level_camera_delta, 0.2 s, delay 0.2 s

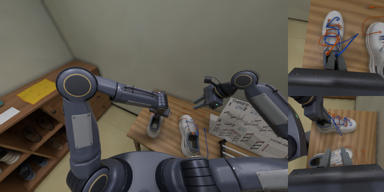R 284 430 313, -42 90 13, 30 0 95, 28. L 100 561 331, 12 95 28, 92 0 -39, 7. Base. Head 0 49. Camera 1538, 0 75 66, 100 0 0

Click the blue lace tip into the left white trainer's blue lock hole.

R500500500 L500508501501499500493 B500500500 E500500
